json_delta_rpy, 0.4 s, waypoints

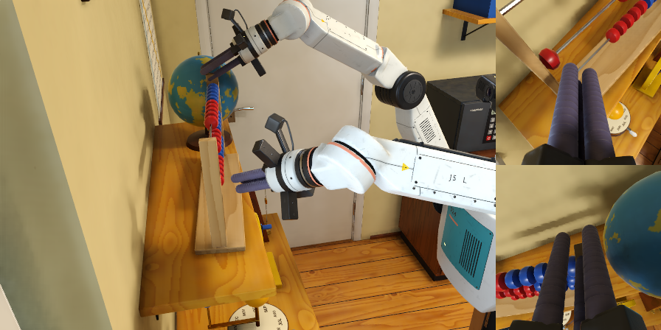R 771 -201 688, 88 -8 -47, 15 -89 44, 18. L 744 163 581, 63 -64 -44, -71 -70 -1, 8. Camera 811 862 1002, -10 -87 -48, -99 15 -6

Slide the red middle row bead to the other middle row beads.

{"right": {"position": {"x": 0.5, "y": -0.6, "z": -0.6}, "grip": 0.08}, "left": {"position": {"x": 9.4, "y": -1.1, "z": 0.0}, "rotation": {"roll": -0.5, "pitch": 0.6, "yaw": 0.0}, "grip": 0.00}}
